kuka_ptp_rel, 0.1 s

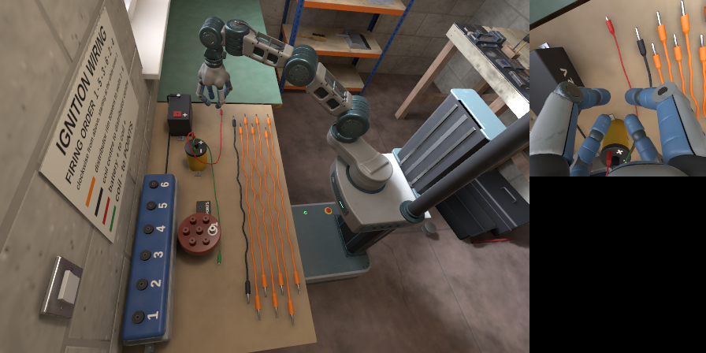R joints 63 -41 51 40 -4 89 -130, 611 -336 1000, 0 0 -100, -37 93 0, 34, tips 0 -27 157, 27 0 158, 0 27 157, -27 0 157. Torso joints 580. Base. Camera 638 479 1715, -20 -53 -83, -98 15 14

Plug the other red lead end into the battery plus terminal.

PTP_REL {A1 5.82, A2 -5.75, A3 7.18, A4 -8.20, A5 2.10, A6 1.06, A7 -6.03}
SET_torso({t1 8.4})
